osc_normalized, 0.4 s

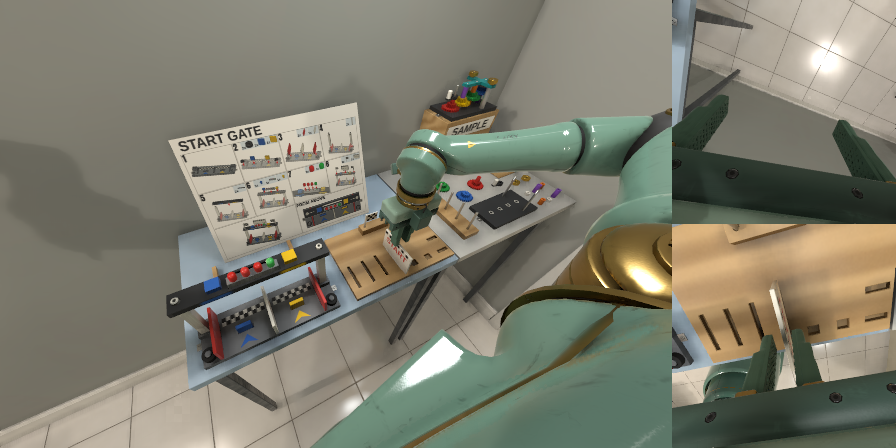R 354 -370 95, 0 0 -100, -17 -99 0, 18. L 475 338 248, 0 0 -100, 0 100 0, 110. Base. Camera 155 -46 532, 54 -39 -74, -58 -81 0

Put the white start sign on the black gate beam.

[0.000, -0.001, -0.080, 0.000, 0.000, 0.000, 0.67, 0.000, 0.000, 0.000, 0.000, 0.000, 0.000, -1.00, 0.000, 0.000, 0.000]
